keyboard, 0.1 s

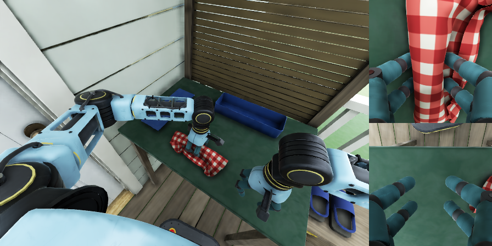R 199 444 110, 0 100 1, -83 0 56, 36, tips 18 -26 131, 19 26 131, -19 26 131, -19 -26 131. L 54 524 306, 0 100 0, -57 0 -82, 31, tips 19 23 131, 19 -24 131, -19 -24 131, -19 24 131. Base. Head 23 50. Camera 1364, 0 76 64, 100 0 0

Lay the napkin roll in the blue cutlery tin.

L> x9 thumb 0 -1 0 index 0 1 0 middle 0 1 0 ring 0 -1 0
